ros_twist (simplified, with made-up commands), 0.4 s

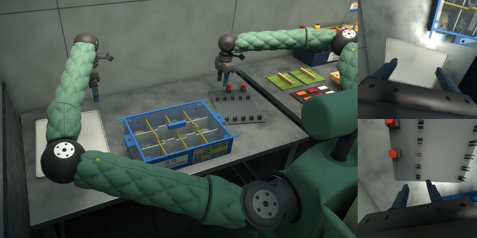R 826 -95 124, 0 0 -100, -100 0 0, 45. L 788 548 232, 0 0 -100, -100 3 0, 100. Base. Camera -316 689 929, 71 -34 -61, -41 -91 4

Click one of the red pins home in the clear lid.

right_twist: {linear: {x: 0.110, y: -0.176, z: -0.059}, angular: {x: 0.00, y: 0.00, z: 0.00}}
right_gripper: {position: 0.045}
left_twist: {linear: {x: 0.001, y: -0.001, z: 0.000}, angular: {x: 0.00, y: 0.00, z: 0.00}}
left_gripper: {position: 0.100}
cmd_vel: {linear: {x: 0.000, y: 0.000}, angular: {z: 0.000}}
